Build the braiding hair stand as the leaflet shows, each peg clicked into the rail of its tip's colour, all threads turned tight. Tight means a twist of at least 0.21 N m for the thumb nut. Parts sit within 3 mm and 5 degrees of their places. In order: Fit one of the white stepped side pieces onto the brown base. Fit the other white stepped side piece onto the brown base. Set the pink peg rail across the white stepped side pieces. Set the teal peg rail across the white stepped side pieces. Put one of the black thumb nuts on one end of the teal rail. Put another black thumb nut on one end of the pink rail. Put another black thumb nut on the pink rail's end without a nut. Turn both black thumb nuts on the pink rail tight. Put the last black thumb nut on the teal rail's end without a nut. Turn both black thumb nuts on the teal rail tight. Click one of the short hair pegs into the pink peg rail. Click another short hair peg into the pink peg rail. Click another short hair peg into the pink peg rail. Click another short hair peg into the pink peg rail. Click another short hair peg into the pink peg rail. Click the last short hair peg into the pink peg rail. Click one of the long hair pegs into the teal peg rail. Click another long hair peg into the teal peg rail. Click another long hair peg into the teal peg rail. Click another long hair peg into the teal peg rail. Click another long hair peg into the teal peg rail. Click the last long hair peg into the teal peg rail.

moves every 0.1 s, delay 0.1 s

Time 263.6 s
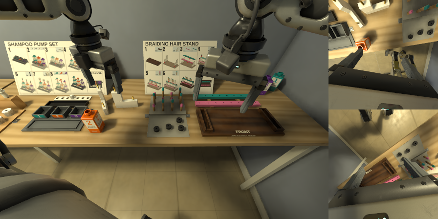C543 R537556314500600500408500540110e594511271 L451560341500600500592500461110e396500295 E523544

hold
R500497500 L500497500
R500490500e500491500 L500490500e500491500
R500483500e500483500 L500483500e500482500
R500481500e500480500 L500482500e500479500
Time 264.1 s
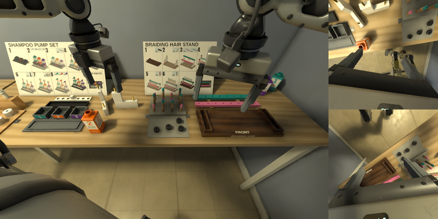C543 R537555314500600500408500540110e594511271 L451560341500600500592500461110e396500295 E523544

R500486500e500484500 L500486500e500484500
L500493500
hold
R500500500
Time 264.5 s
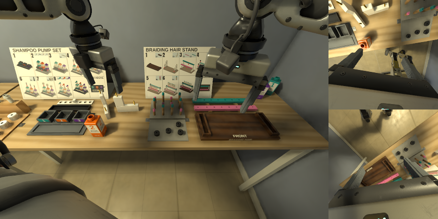C543 R537556314500600500408500540110e594511271 L451560341500600500592500461110e396500295 E523544

hold
hold
hold
B500500496
B500500488
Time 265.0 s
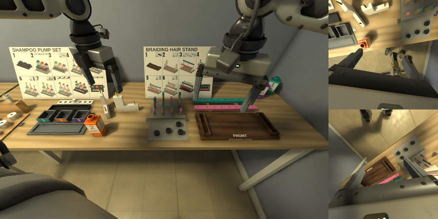C543 R537555314500600500408500540110e594511271 L451560341500600500592500461110e396500295 E523544

B500500479
R501500500 L501500500 B500500470
B500500461
L501500500 B500500453
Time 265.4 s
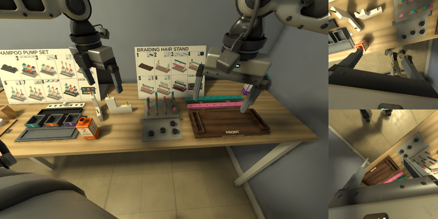C543 R537555314500600500408500540110e594511271 L451560341500600500592500461110e396500295 E523544

R501500499 B500500446
B500500440
B500500434
L501500500 B500500429
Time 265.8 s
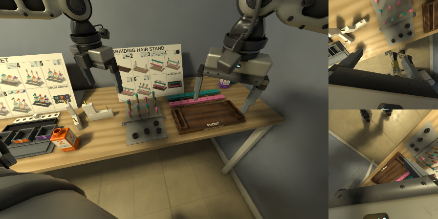C543 R538555314500600500408500540110e594511271 L451560341500600500592500461110e396500295 E523544

B500500424
B500500421
L500499500 B500500419
B500500418
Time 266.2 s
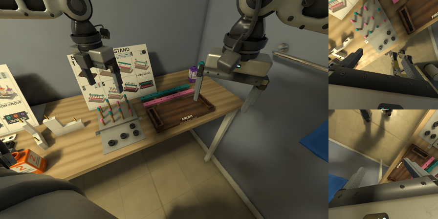C543 R538555314500600500408500540110e593511274 L451560341500600500592500461110e394499292 E523544

B500500418
B500500419
L500500500 B500500422
B500500425
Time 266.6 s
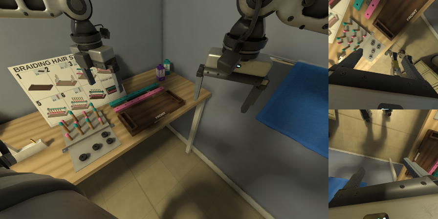C543 R537555314500600500408500540110e594511270 L451560341500600500592500461110e396499295 E523544

B500500428
B500500433
B500500440
B500500446
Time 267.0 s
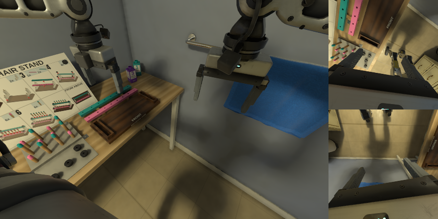C543 R537555314500600500408500540110e594511271 L451560341500600500592500461110e396499295 E523544

L499500500 B500500453
B500500461
B500500470
L499500500 B500500479
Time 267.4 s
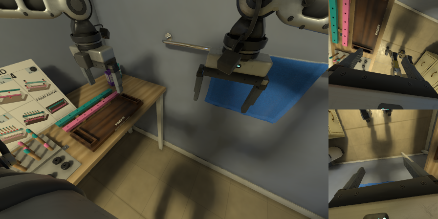C543 R537555314500600500408500540110e594511271 L451560341500600500592500461110e396499295 E523544

R499500501 B500500488
L499500499 B501500498
R499500500 B504500508
B508500519
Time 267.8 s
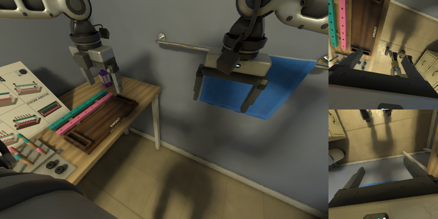C543 R537555314500600500408500540110e594511271 L451560341500600500592500461110e396500295 E523544

B513500530
R499500501 L499501501 B518501541
B523501550
B527501558
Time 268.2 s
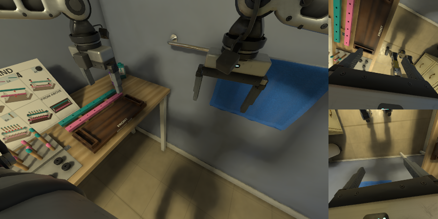C543 R537555314500600500408500540110e594511271 L451560341500600500592500461110e396500295 E523544

L499500500 B530502565
B532502571
R499500501 B534502576
B535503579
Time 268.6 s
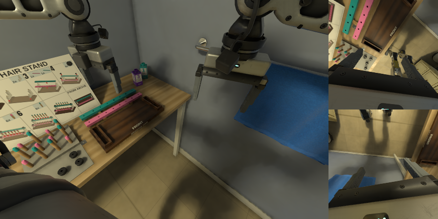C543 R537555314500600500408500540110e594511271 L451560341500600500592500461110e396500294 E523544

B535503580
B535503579
B535502577
B533502573
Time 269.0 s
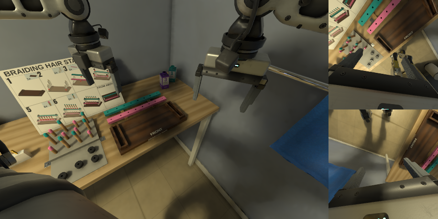C543 R537555314500600500408500540110e593511271 L451560341500600500592500461110e396500294 E523544

B530502568
B527502561
B524501553
B520501544
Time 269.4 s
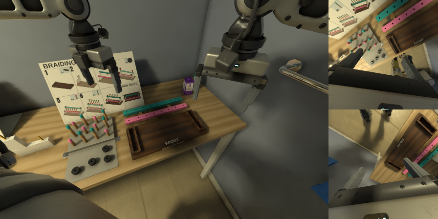C543 R537555314500600500408500540110e594511271 L451560341500600500592500461110e396500294 E523544

L501500500 B515501534
R500500499 B510500524
B506500513
R502500499 L502499499
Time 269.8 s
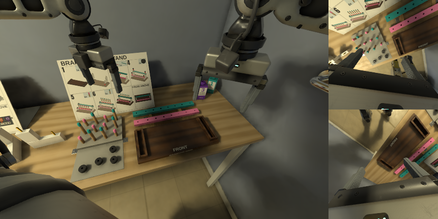C543 R537555314500600500408500540110e594511271 L451560341500600500592500461110e396500294 E523544

hold
L500500500
hold
hold
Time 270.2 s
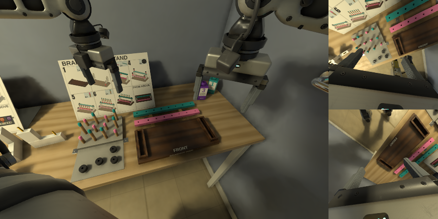C543 R537555314500600500408500540110e594511271 L451560341500600500592500461110e396500295 E523544

R500500500
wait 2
E508505
E527518
E549531
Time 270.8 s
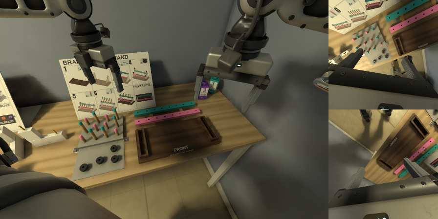C545 R540555313500600500410500543110e595510268 L455560343500600500591500458110e398499298 E525545

E556536
E543527
hold
hold
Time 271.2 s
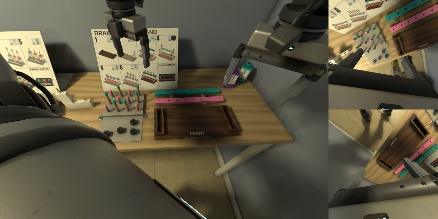C552 R555553306500600500420500560110e600508250 L477557351500600500581500441110e413497319 E536552

hold
hold
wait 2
R503499492 L492502501500494500460
R507498484 L482504501500486500460
